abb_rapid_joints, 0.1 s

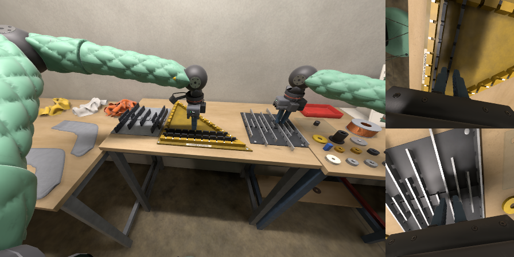R joints 99 64 -94 112 95 -92 48, 711 -368 41, 0 -1 -100, -1 -100 1, 16. L joints 113 36 -106 123 -76 79 -9, 604 50 59, 0 0 -100, 100 -2 0, 15. Torso joints 489. Base. Head 6 39. Camera 147 6 415, 77 9 -63, 11 -99 0
T_ROB_R: MoveAbsJ [99.3,63.7,-94.5,111.9,94.5,-92.0,48.4], vmax, fine, tool0;
T_ROB_R: g_MoveTo 15.5;
T_ROB_L: MoveAbsJ [112.5,36.4,-105.7,122.9,-76.1,78.7,-8.6], vmax, fine, tool0;
T_ROB_L: g_MoveTo 14.9;
Set_torso [489.3];
Set_base [0.0,0.0,0.0];
Set_head [6.2,38.6];

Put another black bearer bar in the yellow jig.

T_ROB_R: MoveAbsJ [99.4,63.6,-94.5,111.9,94.5,-92.1,48.4], vmax, fine, tool0;
T_ROB_L: MoveAbsJ [113.1,40.1,-105.2,122.8,-75.5,80.4,-19.3], vmax, fine, tool0;
